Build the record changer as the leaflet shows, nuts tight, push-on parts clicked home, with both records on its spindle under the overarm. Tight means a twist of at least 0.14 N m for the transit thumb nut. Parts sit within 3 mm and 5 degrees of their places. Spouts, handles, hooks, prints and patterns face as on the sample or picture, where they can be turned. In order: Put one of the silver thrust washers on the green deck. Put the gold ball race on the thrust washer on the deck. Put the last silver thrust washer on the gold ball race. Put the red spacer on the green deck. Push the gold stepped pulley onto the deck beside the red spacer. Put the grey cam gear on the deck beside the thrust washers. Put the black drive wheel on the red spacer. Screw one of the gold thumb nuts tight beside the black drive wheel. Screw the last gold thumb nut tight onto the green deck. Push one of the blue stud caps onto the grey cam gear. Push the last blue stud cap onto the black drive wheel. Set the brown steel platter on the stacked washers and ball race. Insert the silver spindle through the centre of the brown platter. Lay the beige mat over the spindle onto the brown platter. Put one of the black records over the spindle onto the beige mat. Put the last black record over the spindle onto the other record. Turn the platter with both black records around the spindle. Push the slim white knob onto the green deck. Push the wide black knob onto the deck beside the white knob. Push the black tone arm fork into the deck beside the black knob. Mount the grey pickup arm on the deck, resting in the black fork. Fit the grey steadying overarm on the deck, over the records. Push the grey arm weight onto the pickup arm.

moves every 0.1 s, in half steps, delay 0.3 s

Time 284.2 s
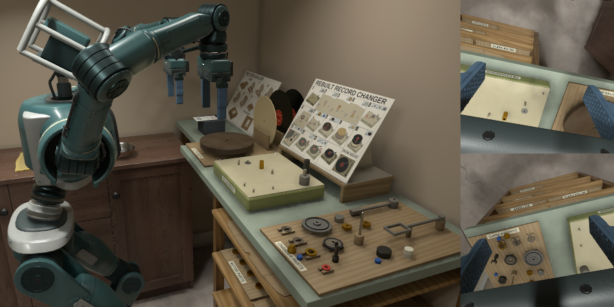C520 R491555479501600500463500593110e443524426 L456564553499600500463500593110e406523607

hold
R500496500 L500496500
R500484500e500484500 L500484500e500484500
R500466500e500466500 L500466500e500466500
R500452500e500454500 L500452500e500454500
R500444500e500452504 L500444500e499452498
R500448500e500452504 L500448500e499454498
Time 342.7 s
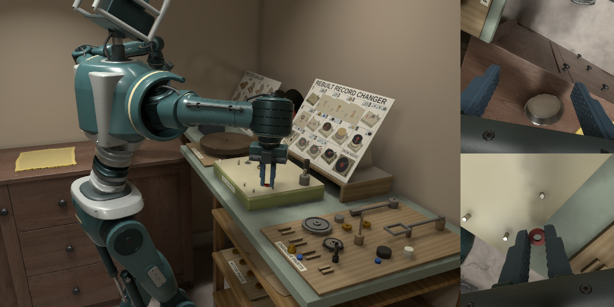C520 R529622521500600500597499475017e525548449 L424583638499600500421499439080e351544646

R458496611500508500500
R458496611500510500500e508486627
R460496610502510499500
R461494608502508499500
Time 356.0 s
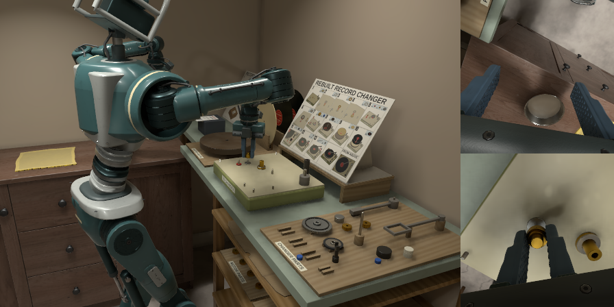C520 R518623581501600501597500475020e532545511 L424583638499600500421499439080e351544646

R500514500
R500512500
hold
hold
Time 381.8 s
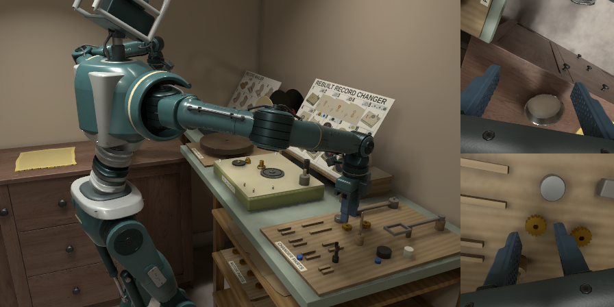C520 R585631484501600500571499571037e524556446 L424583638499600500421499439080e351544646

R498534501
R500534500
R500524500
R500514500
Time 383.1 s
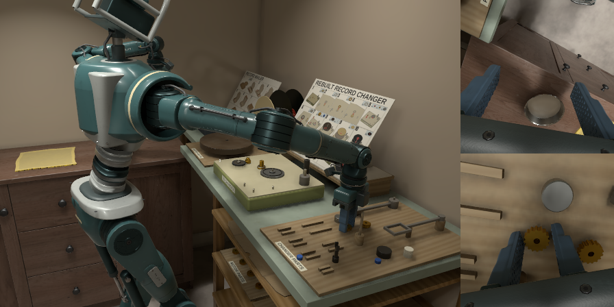C520 R585639484501600500571499571027e525558447 L423583638499600500421499439080e351544646

hold
hold
R493478505500496500500
R485456515500488500500
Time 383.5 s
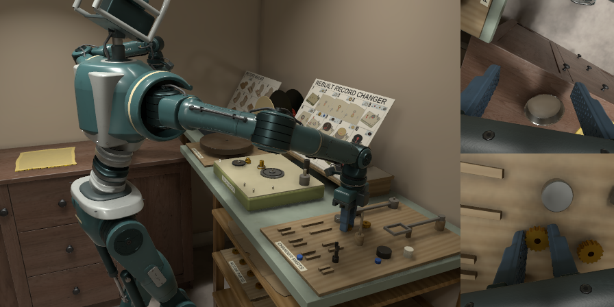C520 R585639484501600500571499571024e525558447 L423583638499600500421499439080e351544646

R468432533502476499500
R450426552500466500500
R435444567500454500500
R424472578499446503500
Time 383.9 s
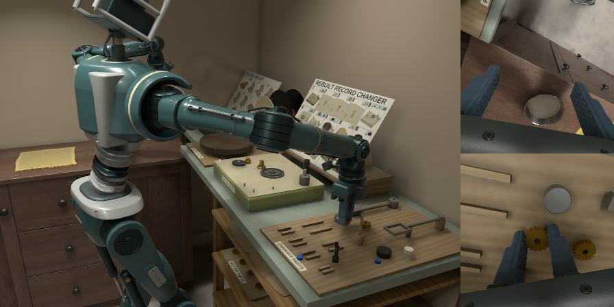C520 R582633487501600500566499575024e524557446 L424583638499600500421499439080e351544646

R419492585499442503500e509492516
R418498587500440500500e515490524
R418500587500440500500
R417500585501440502500
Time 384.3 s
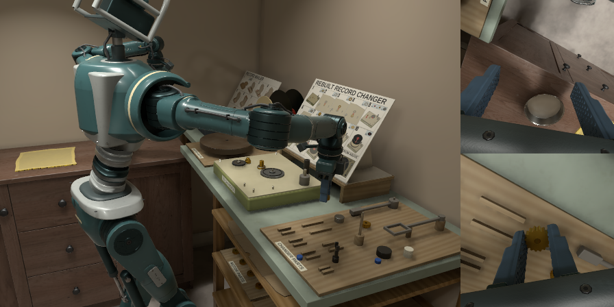C520 R571624499501600500542499591024e522555443 L423583638499600500421499439080e351544646

R417500585501440502500
R418500587501440502500
R418500587500440500500e530492565
R417498585500440500500e529488573
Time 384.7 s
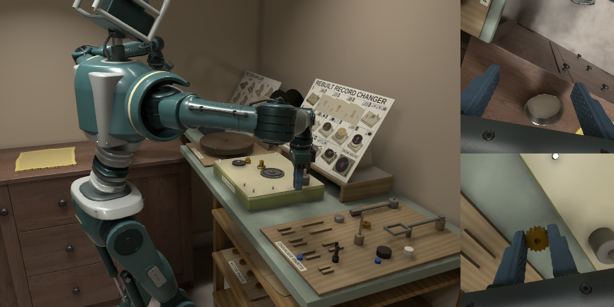C520 R552624519501600500494500600024e526553449 L423583638499600500421499439080e351544646

R419496585500440500500e526490582
R417496585501440502500e523492590
R418496587501442502500
R418496587501442502500
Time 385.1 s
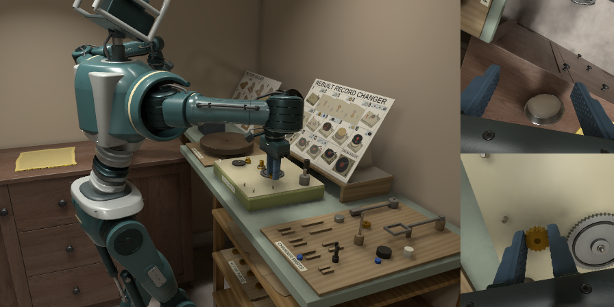C520 R534623538501600500452500588024e532552462 L424583638499600500421499439080e351544646

R418498587500440500500
R419496586500440500500
R417496585500440500500e488494614
R419494585501442502500
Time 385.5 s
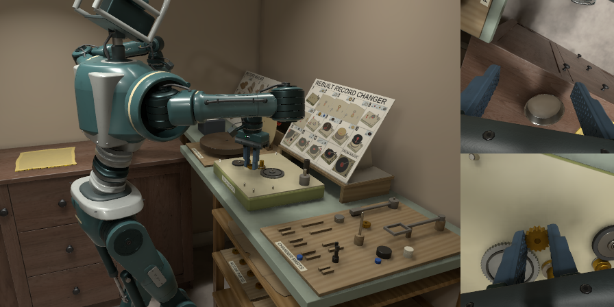C520 R517623556500600500420500560024e536551483 L424583638499600500421499439080e351544646

R423494580503444501500
R431494573502450499500
R453498548500466500500
R475498524500484500500
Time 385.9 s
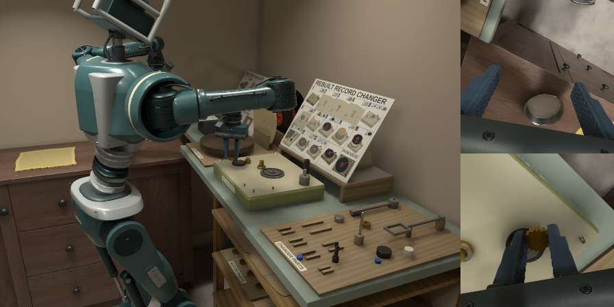C520 R500622574500600500402500521024e534550507 L423583638499600500421499439080e351544646

R494500507
hold
hold
R500500500500500500500
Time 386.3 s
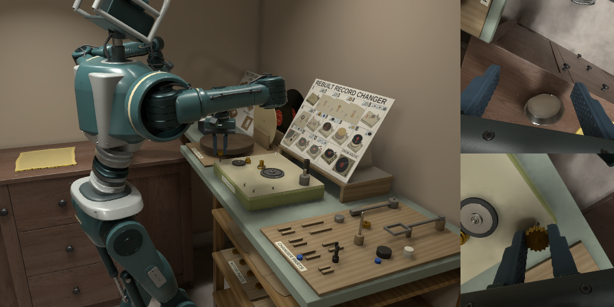C520 R491621583500600500400500500024e529551520 L423583638499600500421499439080e351544646

R500502500
R501510497
R501520497
R501524497
R500522500
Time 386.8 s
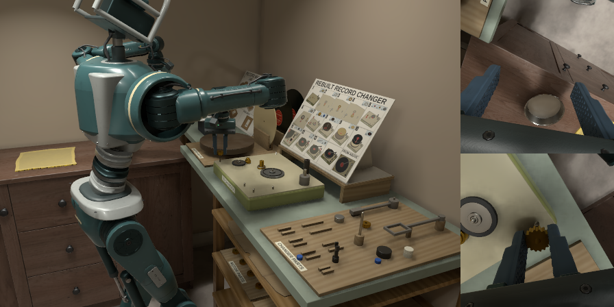C520 R491621583500600500400500500024e529551520 L423583638499600500421499439080e351544646

R500518500
R500514500
R500508500
hold
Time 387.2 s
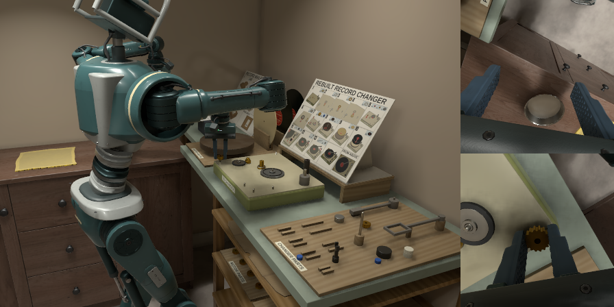C520 R492626583500600500400500500024e529553521 L424583638499600500421499439080e351544646

hold
R500502500500528500505
R500502500500558500500
R500502500500586500500
R500502500500604500500e500498500
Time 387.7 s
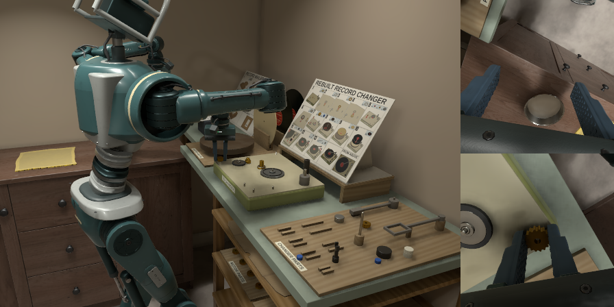C520 R491627583500600500400500500024e529554521 L423583638499600500421499439080e351544646

R500502500500612500500
R500502500500614500500
R500502500502614499500
R500502500502614499500
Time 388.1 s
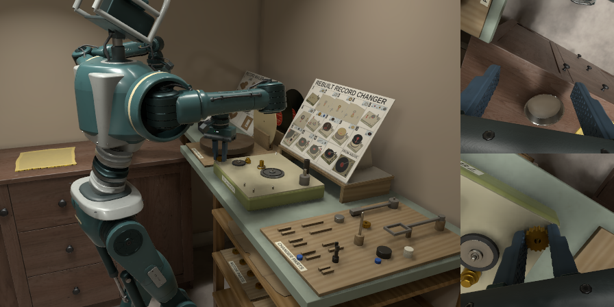C520 R491627583500600500415500553024e529554521 L423583638499600500421499439080e351544646

R500502500500612500500
R500502500500614500500
R502502499500616500500
R502502499500616500500e500500500
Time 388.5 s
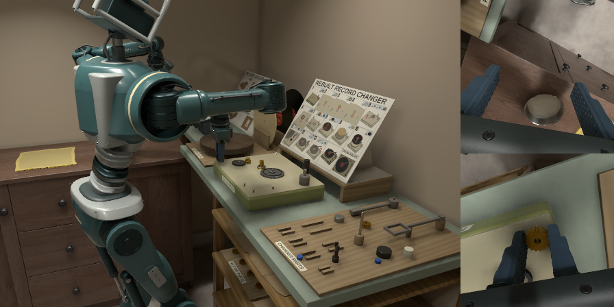C520 R491627583500600501480499598024e529555521 L423583638499600500421499439080e351544646

R502502499500614500500
R501502497500612500500
R501502497500614500500
R501502497500614500500
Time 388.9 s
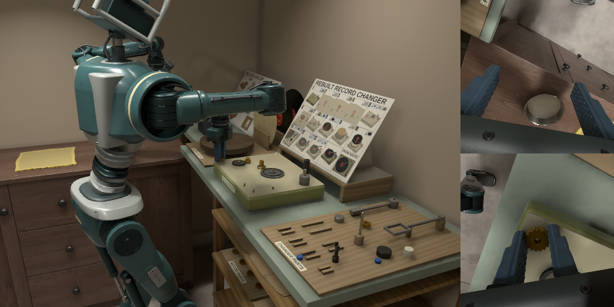C520 R491627583500600500558500581024e529556521 L423583638499600500421499439080e351544646

R501502497500614500500
R501502497500614500500
R501502497500614500500e500498500
R499502498500612500500
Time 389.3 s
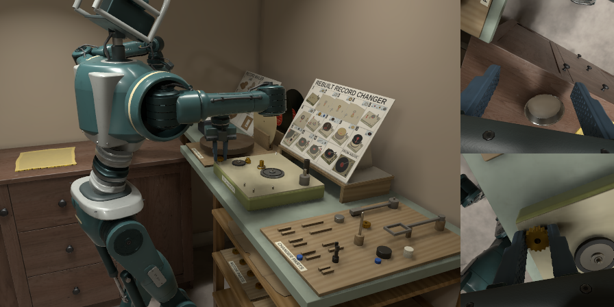C520 R491627583500600501599500513024e530557520 L423583638499600500421499439080e351544646

R499502498500614500500
R499502498500614500500
R498502496500614500500
R499502498500614500500
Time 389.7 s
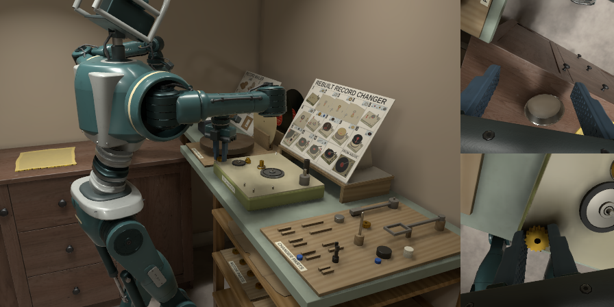C520 R492627583500600501578501437024e530557520 L423583638499600500421499439080e351544646

R499502498500614500500
R499502498500610500500
R499502498500596500500
R497502499500576500500e500502500
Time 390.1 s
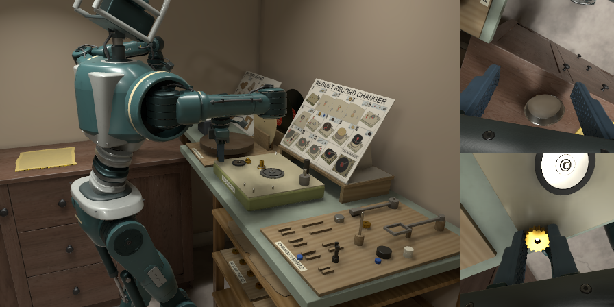C520 R492628583500600501507501400024e530559520 L424583638499600500421499439080e351544646

R497502499500544500500
R497502499500518500500
hold
hold
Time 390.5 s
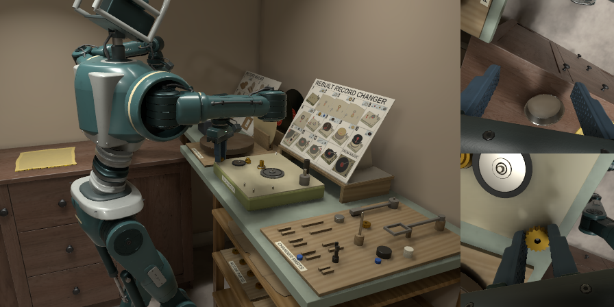C520 R492628583500600501443501418024e530560519 L423583638499600500421499439080e351544646

R499502498500498500510
R499502498500498500509
hold
hold
